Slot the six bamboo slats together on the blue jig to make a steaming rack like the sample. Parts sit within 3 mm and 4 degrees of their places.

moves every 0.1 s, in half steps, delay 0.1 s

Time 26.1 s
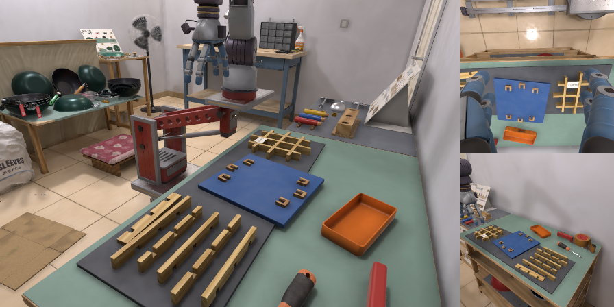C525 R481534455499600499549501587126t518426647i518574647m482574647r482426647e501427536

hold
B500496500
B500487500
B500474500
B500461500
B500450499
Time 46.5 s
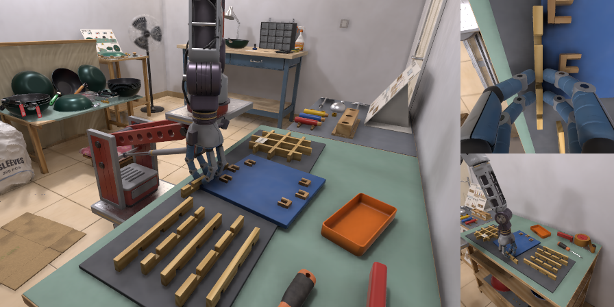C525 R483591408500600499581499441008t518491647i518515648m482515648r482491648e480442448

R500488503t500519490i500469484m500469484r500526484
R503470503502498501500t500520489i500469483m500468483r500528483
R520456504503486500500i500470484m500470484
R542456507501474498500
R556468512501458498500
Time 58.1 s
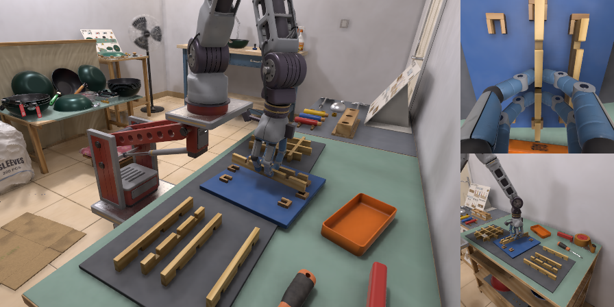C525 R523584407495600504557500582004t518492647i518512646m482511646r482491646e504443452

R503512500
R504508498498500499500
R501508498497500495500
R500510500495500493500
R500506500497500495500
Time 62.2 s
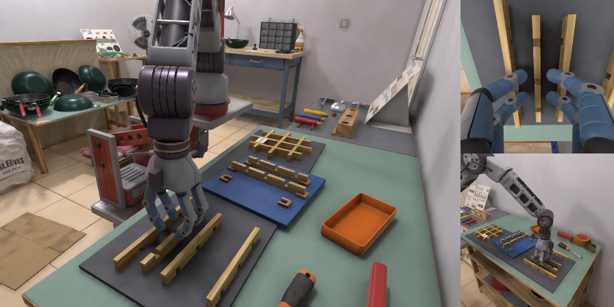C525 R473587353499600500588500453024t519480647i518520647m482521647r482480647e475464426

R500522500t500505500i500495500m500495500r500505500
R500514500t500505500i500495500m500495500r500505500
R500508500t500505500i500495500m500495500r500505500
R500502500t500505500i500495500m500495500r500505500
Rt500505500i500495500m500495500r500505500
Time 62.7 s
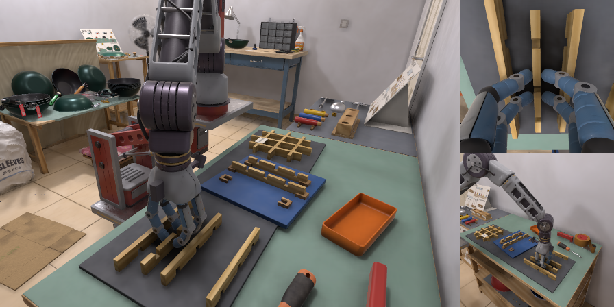C525 R473591353499600500588500453009t519488647i518513647m482513647r482487647e475467424

Rt500501499i500498499m500498499r500502499
Rt500508495i500488494m500488494r500512494
Rt500516492i500477488m500478488r500522488
R500496500t500521489i500471484m500471484r500529484
R502480501m500472485
R505460504500498500500t500519490r500527485
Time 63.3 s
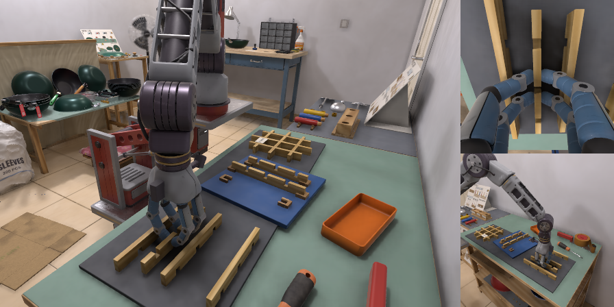C525 R473591353499600500588500453004t519491646i518511646m482510646r482490646e475467424

R517444517500482500500
R532440533501464498500
R549454551501450498500
R561474561503442500500
R566490568503438500500
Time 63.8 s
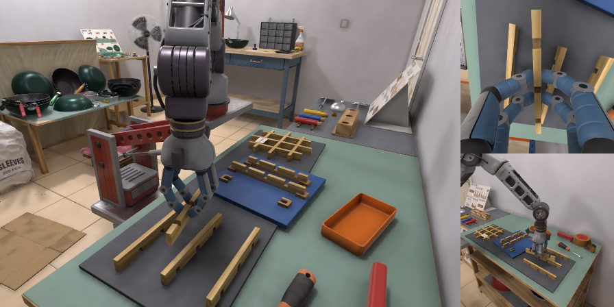C525 R481579361500600500598500478004t519491646i518511646m482510646r482490646e478456432

R566496568503436500500
R566498568504436498500
R568500568503436500500
R566500568503436500500
R566500568504436501500
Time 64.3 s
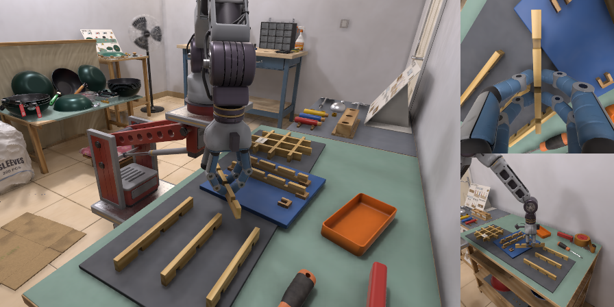C525 R498578378499600502594501535004t519491646i518511646m482510646r482490646e487448441

R566504568504438501500
R565512565502438501500
R550522552502446501500
R534530535502458501500
R515524519503476500500
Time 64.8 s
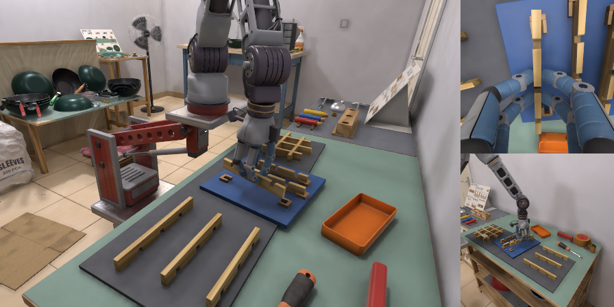C525 R513581394496600502564501577004t519491646i518511646m482510646r482490646e497444448

R505508507501492498500
R500500500
hold
hold
R498506499
R500512497500500503500
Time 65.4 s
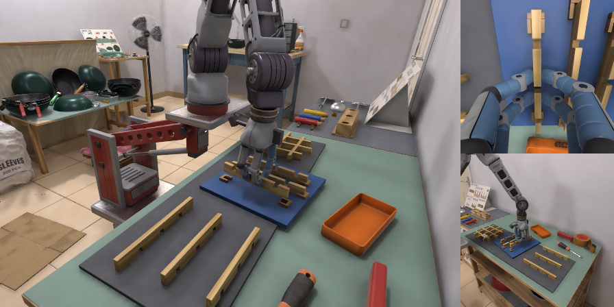C525 R514583395496600503558500581004t519491646i518511646m482510646r482490646e499445447

R500516497
R501516498
R501512498
R503508497500500497500
R501508498497500495500
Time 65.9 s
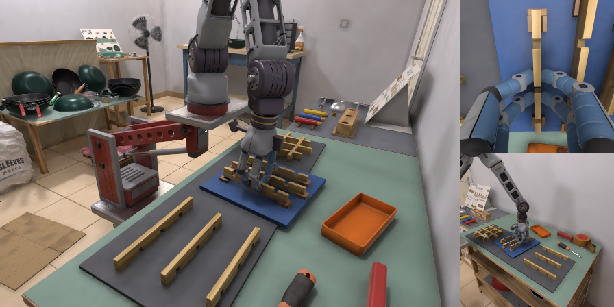C525 R514587394495600503558501581004t519491646i518511646m482510646r482490646e500447445

R500510500494500492500
R500506500
hold
hold
R501502498t500510496i500485494m500486494r500514494
R501504498t500499500i500499500m500499500r500501500
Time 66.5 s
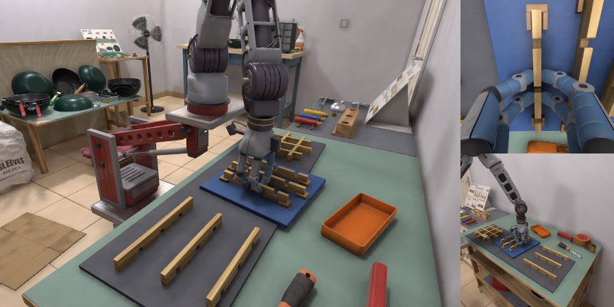C525 R514588395499600500558501581004t519491646i518511646m482510646r482490646e499447445

Ri500501500m500501500r500499500
hold
Rt500500499i500500499m500500499r500500499
Rt500499499i500500499m500500499r500500499
R500498500t500495500i500504500m500504500r500495500
R500494500t500490500i500509500m500510500r500490500
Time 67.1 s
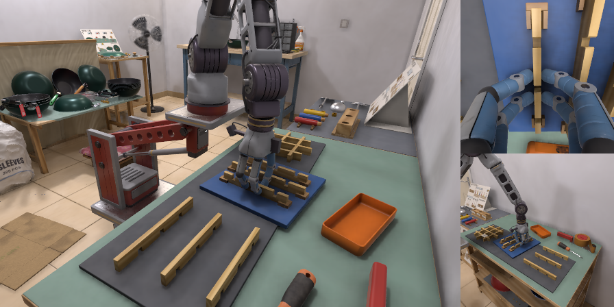C525 R515589394499600500558501581009t519488646i518513646m482513646r482488646e499448444

R500484500i500510500r500490500
R497476497500502500500t500494500i500506500r500493500
R485464490500512500500
R470460479500522500500r500499501
R452468466500536500500
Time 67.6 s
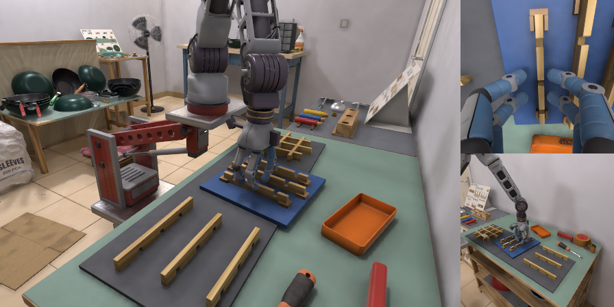C525 R513583393499600500563501578028t519478646i518522646m482522646r482478646e497445447

R439484457500548500500
R431494451500556500500
R430498449500556500500
R430500449500556500500m500500501
R429500451500556500500
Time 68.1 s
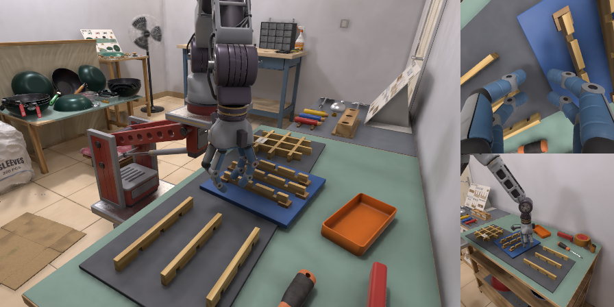C525 R496579381500600500590500544028t519478646i518522646m482522646r482477647e488446444

R430500449499556502500
R430500449499556502500m500499500
R430502449499556502500
R430502449497556500500
R430504449499556502500
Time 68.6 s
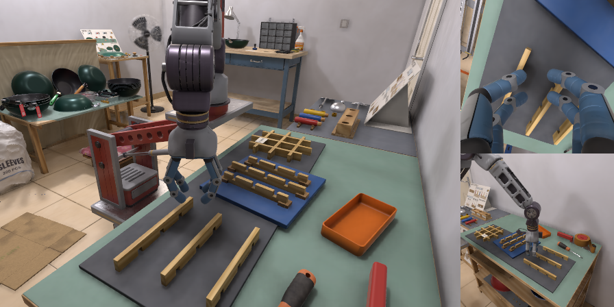C525 R478579368500600500600500495028t519478646i518522646m482522647r482477647e479451437

R431508451500554500500
R442520460500548500500
R458526472499540502500
R479520484499524502500
R492508493
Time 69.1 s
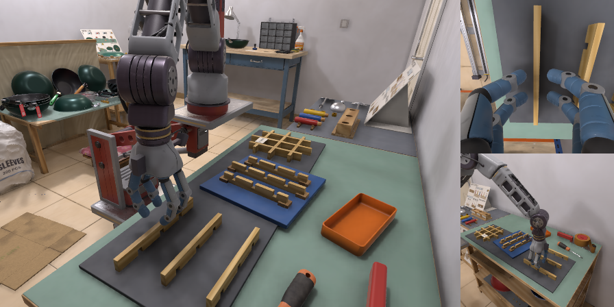C525 R464583358500600500589500454028t519478646i518522646m482522647r482477647e470459430

hold
hold
R500514500i500499501m500498500r500503500
R500526500t500504501i500496501m500494500r500506500
R500534500i500495500
R500528500t500504501i500494500m500494500r500506500
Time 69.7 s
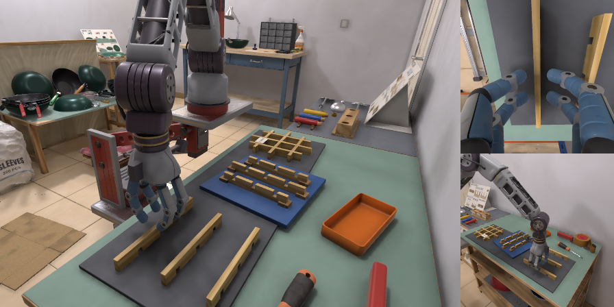C525 R463587358500600500588500453027t519479646i518521647m482520647r482480647e470461429

R500520500t500506500i500494500m500494500r500506500
R500514500t500506500i500494500m500494500r500506500
Rt500506500i500494500m500494500r500506500
Rt500506500i500494500m500494500r500506500
Rt500506500i500494500m500499500r500501500
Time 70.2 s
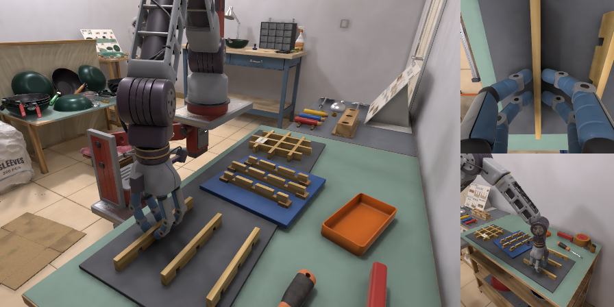C525 R463592358500600500588500453009t519487647i518513647m482512647r482488647e469464426

Rt500505498i500493497m500493497r500507497
Rt500512494i500482491m500482491r500518491
Rt500518489i500473484m500472484r500528484
R500498500t500520488i500470482m500470482r500530482
R500484500t500520489i500471483m500471483r500529483
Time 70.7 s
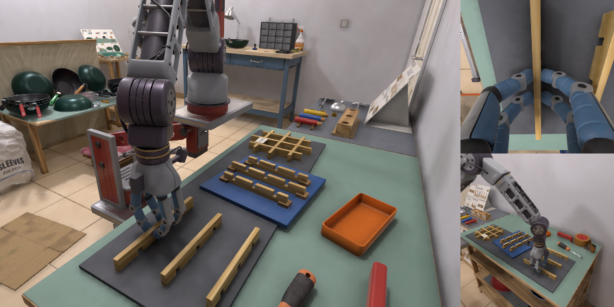C525 R463591358500600500588500453004t519490647i518510647m482510647r482490647e469464426

R502464501r500529484
R512446511500502500500
R528438522
R553450543500504500500
R574470562500506500500
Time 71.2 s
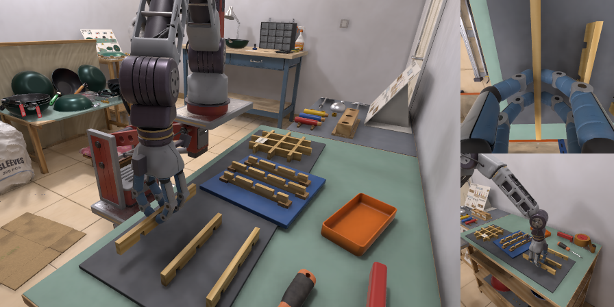C525 R466582360499600499588500452004t519490646i518510646m482510646r482490646e471457432

R586488572500506500500
R589494572500504500500
R589498572501504498500
R587500573501506498500
R587500573500506500500
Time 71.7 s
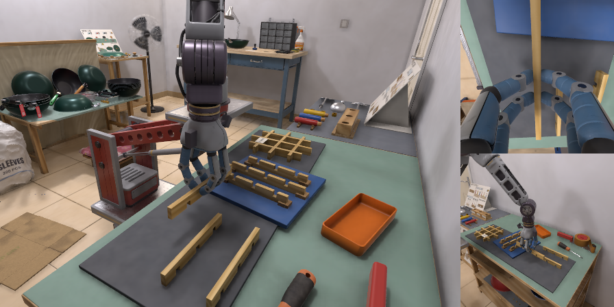C525 R487578377499600499586500448004t519490646i518510646m482510646r482490646e482446443

R589500572500506500500
R589500572
R587500571501506498500
R583502569
R574504562501504498500
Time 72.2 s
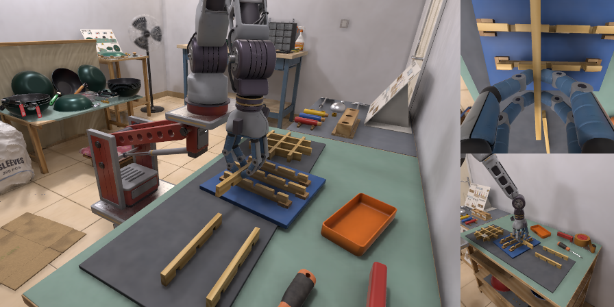C525 R510578396499600499583500444004t519490646i518510646m482510646r482490646e494440452

R557512547503504500500
R541516533
R521514516500502500500
hold
hold
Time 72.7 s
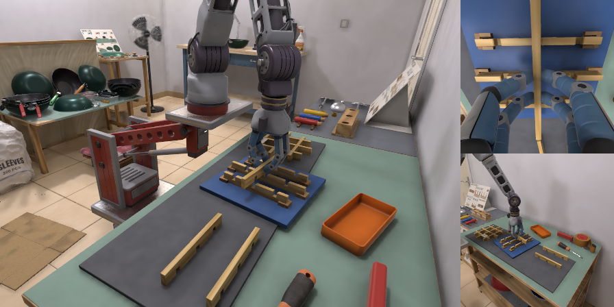C525 R523580407499600499581500442004t519490646i518510646m482510646r482490646e502440456

hold
R500504500501500498500
R503510500
R503516500
R501518498
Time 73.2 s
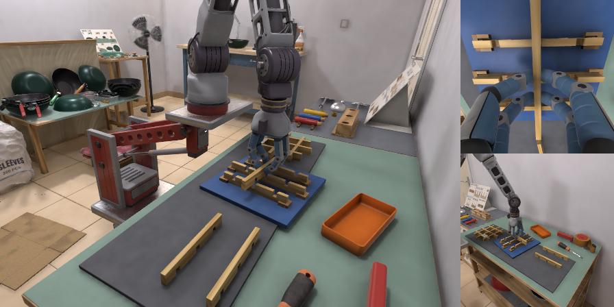C525 R523582407500600500581500441004t519490646i518510646m482510646r482490646e502440455

R500518500
R500516500
R500514500
R500512500
R500512500
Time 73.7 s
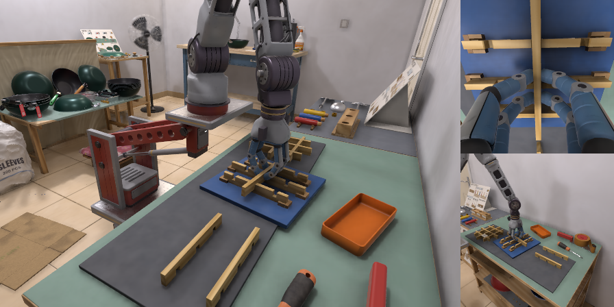C525 R524586407500600500581500441004t519490646i518510646m482510646r482490646e503443452

R500514500
hold
hold
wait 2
R500502500t500514493i500477488m500478489r500522489
R500504500t500505498i500492497m500492497r500508497
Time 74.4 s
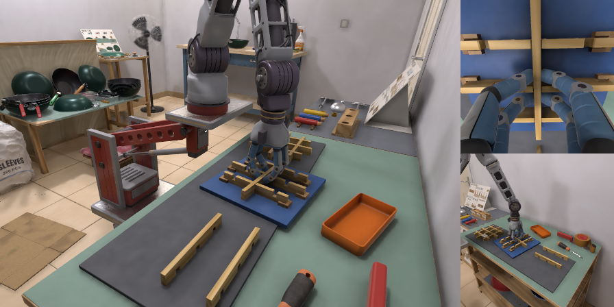C525 R524588407500600500581500441004t519490646i518510646m482510646r482490646e504444451

R500504500t500499500i500501500m500501500r500500501
Rr500499500
hold
Rt500500499i500501500m500501500r500500499
R500498500t500498499i500502499m500502499r500498499
R500494500t500493500i500507500m500507500r500493500
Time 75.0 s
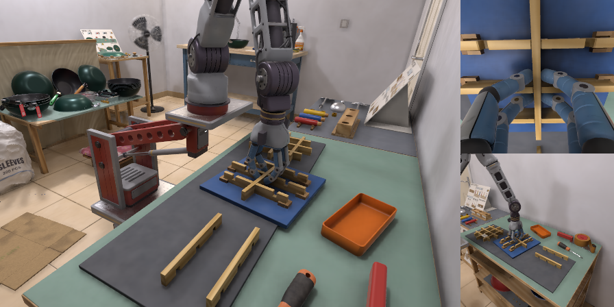C525 R524589407500600500581500441008t519488646i518512647m482512647r482488647e504444450

R500486500t500489501i500510500m500510500r500489500
R500476497t500492500i500508500m500508500r500492500
R493464481t500496500
R487458457500498500500
R478466425500496500500
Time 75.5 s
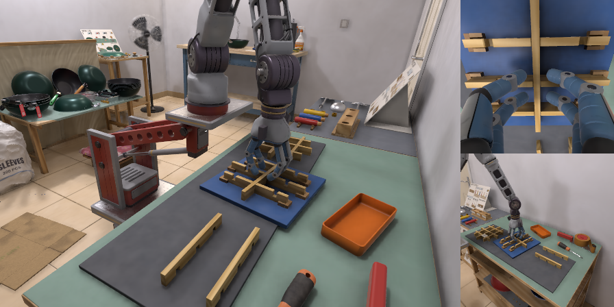C525 R523584406500600500581500441027t519478646i518521647m482521646r482479646e503442453

R470482400500494500500
R465496385500494500500
R464500383500494500500
R464502383500494500500
R465500382497494500500
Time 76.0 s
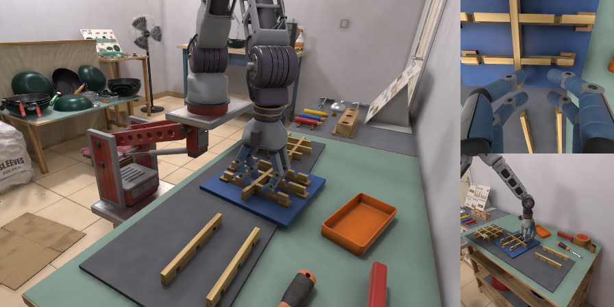C525 R516579381500600500584500445028t519478646i518522646m482522646r482478646e497448443

R467500383497494500500
R465502385499492502500
R465506388
R467508392497494500500
R473518413497494500500
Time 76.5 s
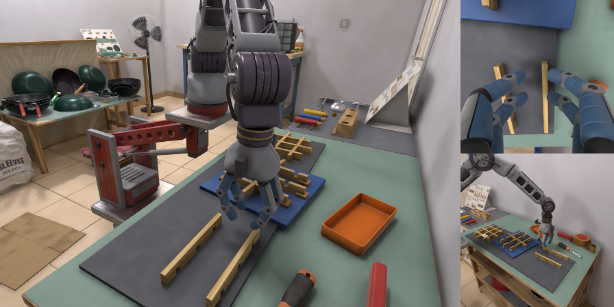C525 R506580351500600500587501450028t519478646i518522646m482522646r482478646e493464428

R482528439
R491522468
hold
hold
hold
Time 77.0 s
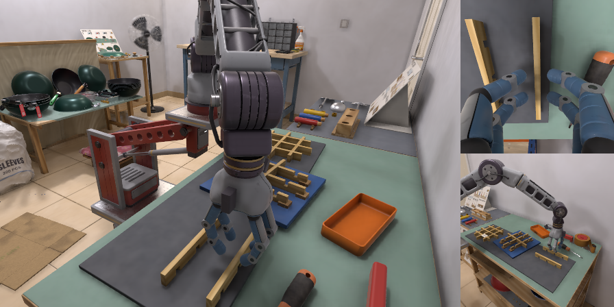C525 R502584337499600499588500452028t519478646i518522646m482522646r482478646e490476419

R501514498t500501500i500499500m500499500r500501500
R501526498t500504500i500495500m500496500r500505500
R501532498
R500528500t500504500i500495500m500496500
R500522500t500504500i500495500m500496500r500505500
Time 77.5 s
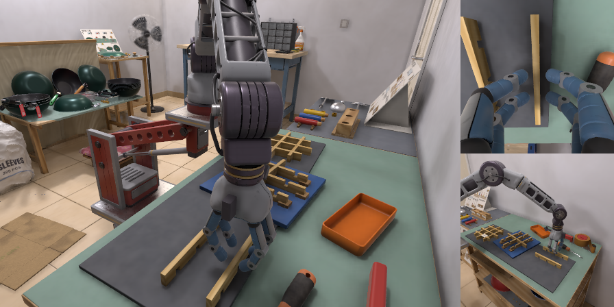C525 R502588337499600499588500452022t519481646i518519646m482519646r482481646e491478418

R500514500t500504500i500495500m500496500
Rt500504500i500495500m500496500r500505500
Rt500504500i500495500m500496500r500505500
Rt500504500i500495500m500496500r500505500
Rt500504500i500495500m500496500r500505500
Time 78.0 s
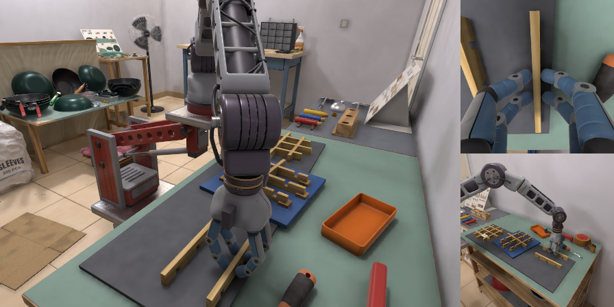C525 R502591337499600499588500452009t519487646i518512647m482514646r482487647e491480417

Rt500499500i500500499m500496500r500501500
Rt500504498i500493497m500494498r500507497
R500498500t500512494i500482491m500484492r500518491
R500484500t500520490i500473485m500475485r500527484
R502464504t500520490i500472484m500473485r500528484
